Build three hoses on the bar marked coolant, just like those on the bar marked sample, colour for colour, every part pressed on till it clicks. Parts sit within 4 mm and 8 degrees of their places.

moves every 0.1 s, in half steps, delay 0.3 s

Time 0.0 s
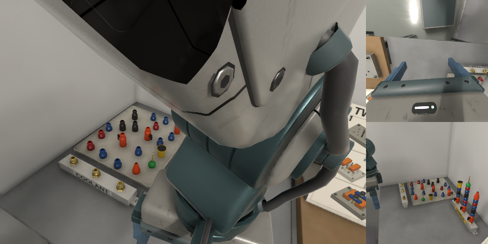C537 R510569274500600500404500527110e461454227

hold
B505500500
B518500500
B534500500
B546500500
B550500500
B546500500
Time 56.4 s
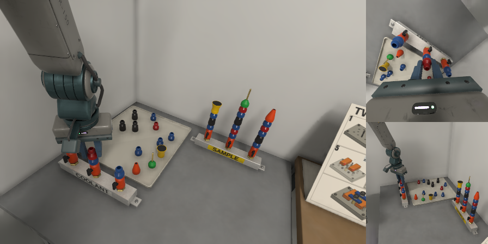C537 R453598339496599516404500474023e462464287

hold
R500510500497500500515
R500506500497500500511
R500500500500500500508
hold
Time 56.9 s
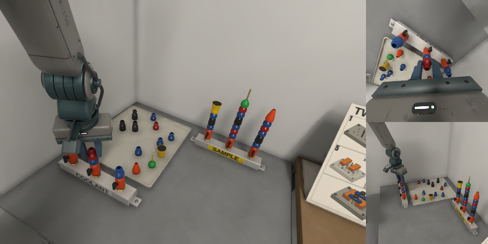C537 R453599339496599516404500474023e462464287

R502494499
R501486502
R500474503
R500456503
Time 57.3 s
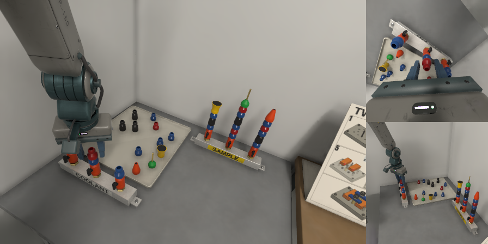C537 R453599339496599515404500474038e462464287

R501444510
R504450536
R511470562
R515494585497500500500
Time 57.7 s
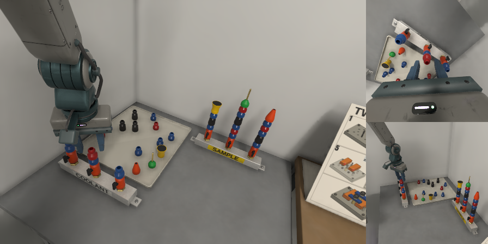C537 R453592339496599515404500474038e462462282

R514512596
R514524599497500500500
R515528598
R515530598499500498500
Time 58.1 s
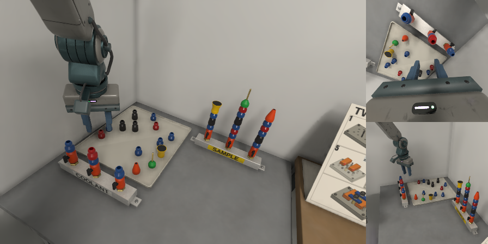C537 R455587354496599514404500474038e463463284

R515532598
R515534598499500498500
R515532598
R515532598
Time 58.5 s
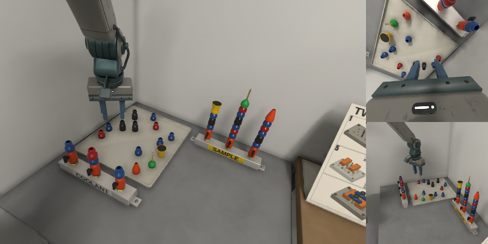C537 R458593375496599512404500474038e465473301

R515534598499500498500
R515536595
R511538590
R510536576
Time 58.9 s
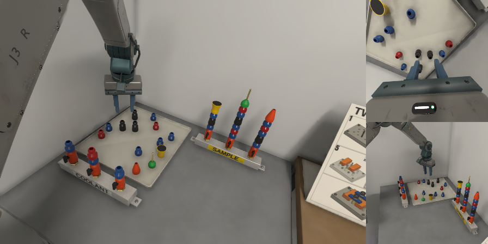C537 R461600396497599511404500474038e467488316

R508534559
R504528536
R502520517
R501508507
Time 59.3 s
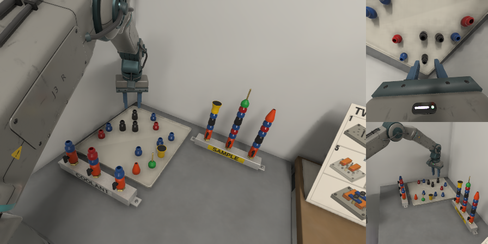C537 R463607413497599510403500474038e467508329

hold
R500500500500500500500
hold
hold
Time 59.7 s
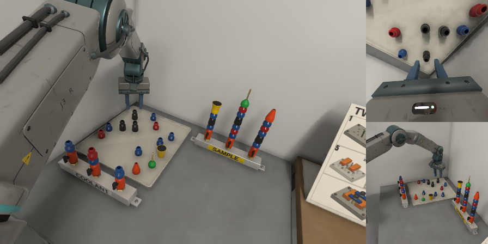C537 R464611418497599510403500474038e467516332

R502512499
R502526499
R502544499
R500552500
R500546500
R501528502
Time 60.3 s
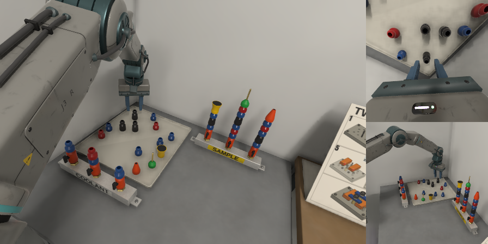C537 R464614418497599510403500474038e467517333

R502512499
hold
R500500500
R500500500500500500462
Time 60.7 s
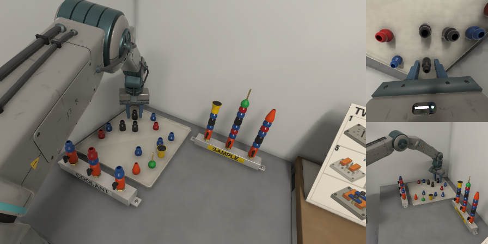C537 R464623418497599510403500474038e467523334

hold
hold
hold
hold
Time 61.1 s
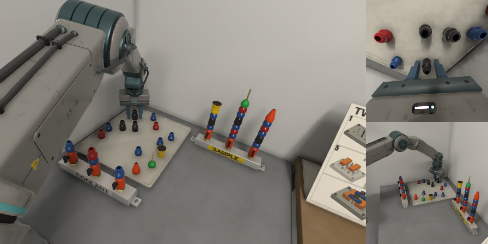C537 R464624418497599510403500474025e467523335

hold
R499488498
R498476494
R492456481
R483444462
R475440440
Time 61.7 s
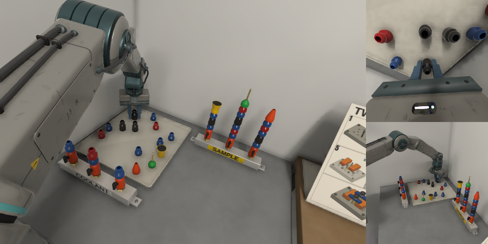C537 R464623418497599510403500474025e467522334

R469446424
R464452415
R461460412
R460466410
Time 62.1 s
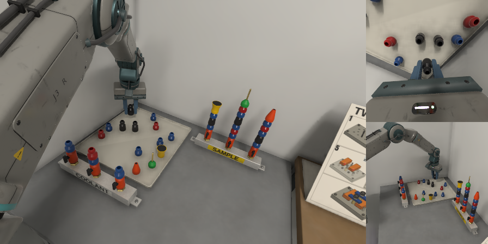C537 R461612410497599511404500474025e466508329

R460468410
R460468410
R459468409
R459468409
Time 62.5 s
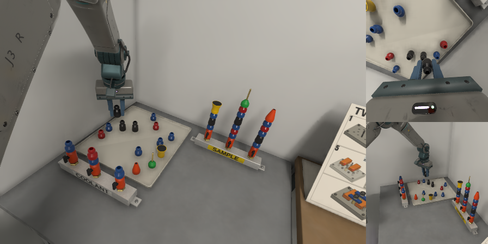C537 R453603391497599511404500474025e462489317

R460468410
R460472410
R463476413
R466484424
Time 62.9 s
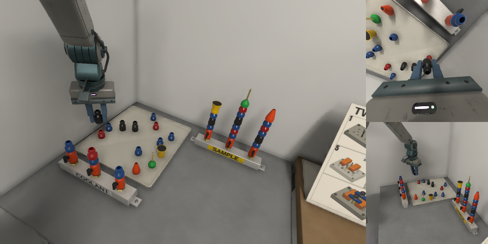C537 R444596371497599511404500474025e457475304

R474494438
R482504460
R490508479
R496506493
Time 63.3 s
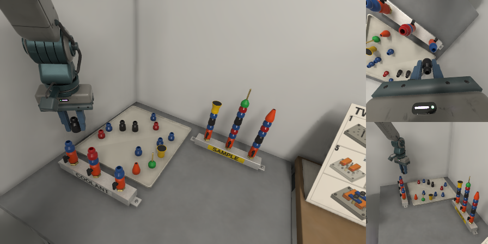C537 R437591355498599511404500474025e453466291

hold
hold
hold
R501510502
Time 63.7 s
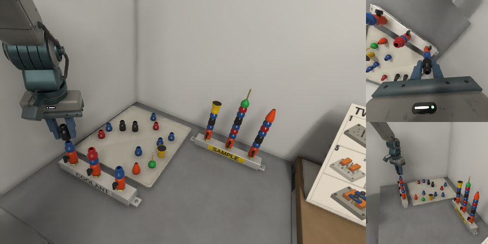C537 R434592347498599510404500474025e452465289

R501520502
R501522502
R500520500
R500516500501500502500
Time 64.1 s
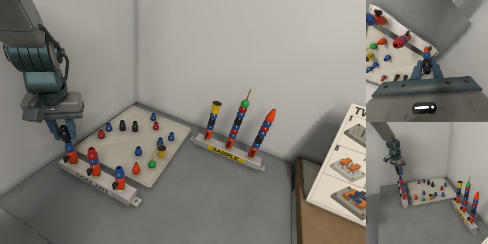C537 R434594347498599510404500474025e452466290

R500516500
R500514500
R500510500
R500508500
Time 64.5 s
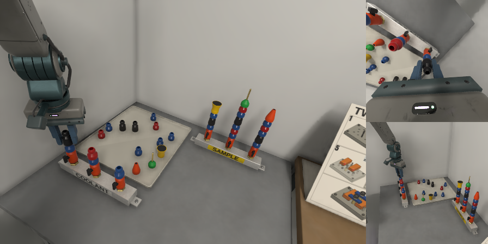C537 R434597347497599510404500474025e451467293

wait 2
R500504500499500498514
R500500500
hold
R500496500
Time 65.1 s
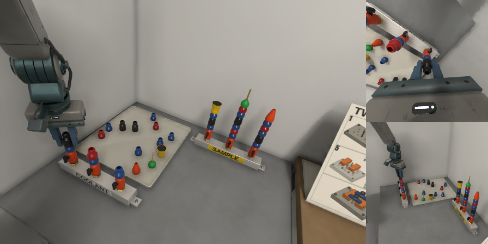C537 R434599347497599511404500474025e451468294

R500486500
R501472502
R501448502
R504434505
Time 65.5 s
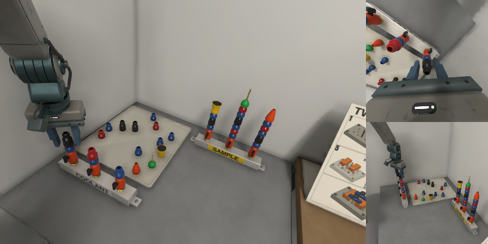C537 R434599347497599510404500474039e451468294

R511444522
R521468546
R531498571
R539522585500504500500
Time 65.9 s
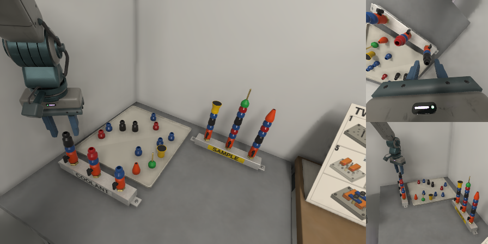C537 R434589348497599510404500474039e452464287

R541538591497518500500
R543546590494536500500
R541550588494556500500
R540552587494570500500
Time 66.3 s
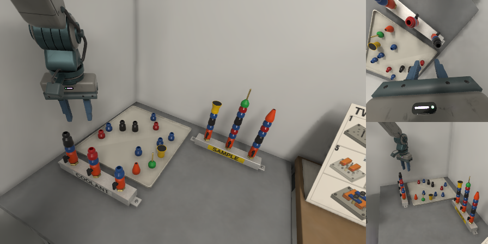C537 R440587362497599510403500475039e455468294

R539552585493572501500
R538554581493566501500
R532552568496550501500
R524546553498532501500
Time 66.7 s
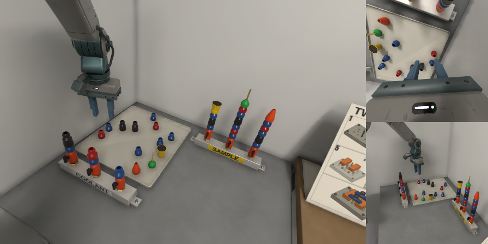C537 R448596379500600506400499506039e454482311

R516534534500516500500
R507524518
R502512506
hold
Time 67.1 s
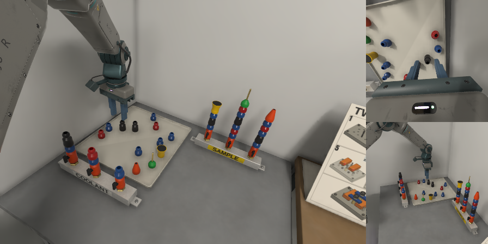C537 R455607395500600500412500547039e454499324

hold
hold
hold
R500512500
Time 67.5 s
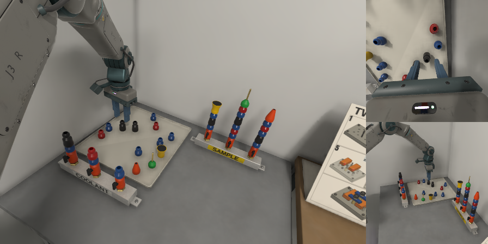C537 R456612398500600500414500551039e455502326

R500526500
R502544499
R502552499
R500546497
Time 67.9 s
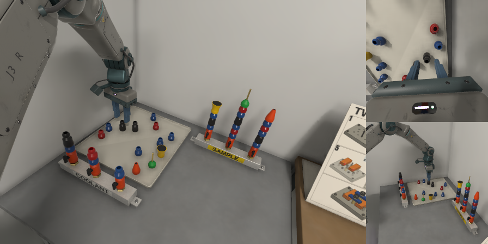C537 R456613398500600500414500551039e455503327

R500528500
R500512500
R500504500
hold
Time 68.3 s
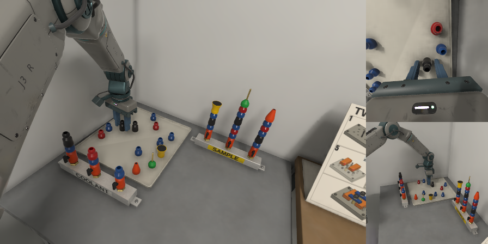C537 R457623398500600500414500551039e455508330

R500500500498500501461
hold
hold
hold
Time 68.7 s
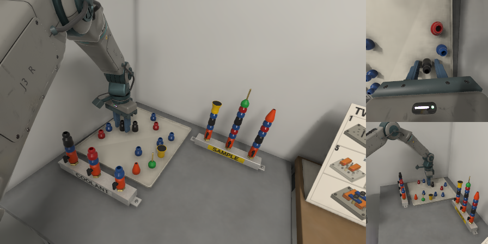C537 R456624398500600500414500551039e455510330

hold
hold
R502488496
R502476487
R508460467
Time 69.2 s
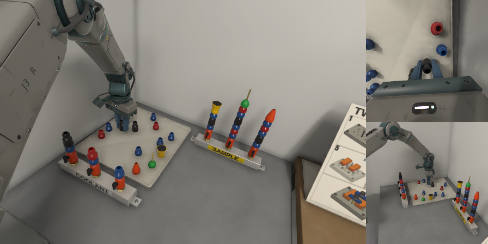C537 R456624398500600500414500551023e455510330

R513452444
R519448423
R521450411500500500500
R520452407
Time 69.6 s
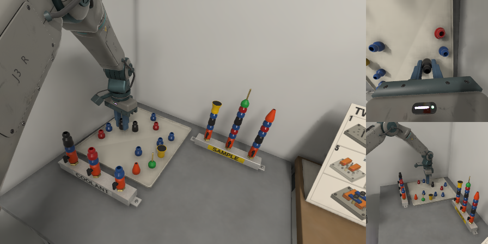C537 R458618393500600500414500551023e455504327

R520456404
R520458404
R523458404
R523458404
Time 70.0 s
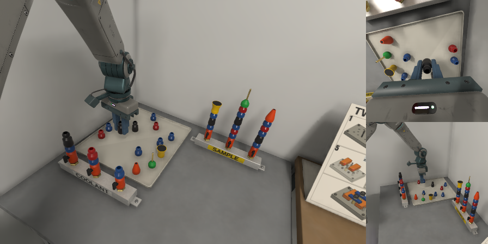C537 R462607374500600501414499551023e457487316

R520458404
R520462404
R520466407498500501500
R519474418
